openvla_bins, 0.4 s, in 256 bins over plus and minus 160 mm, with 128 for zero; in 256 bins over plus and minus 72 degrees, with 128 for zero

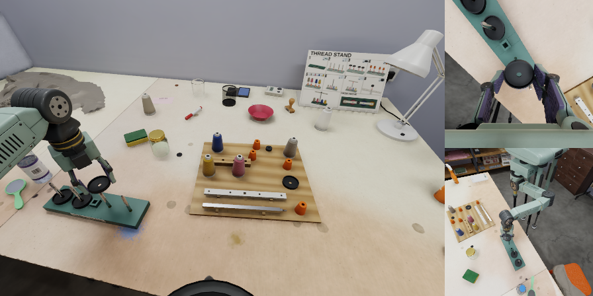R -356 96 559, 0 73 68, 72 -47 51, 56. Base. Camera 1346, 0 -74 -67

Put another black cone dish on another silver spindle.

124 136 133 128 128 128 100 128 128 128
